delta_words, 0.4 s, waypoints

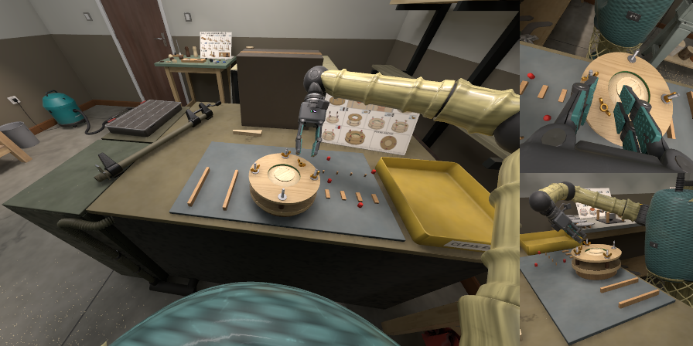R 154 336 467, -15 71 -69, -98 -2 20, 38. Camera 517, 0 69 73, 100 0 0

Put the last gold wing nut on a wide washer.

R left 2 down 7 near 1 tipaway 24 ccw 29 tipleft 1 close 5
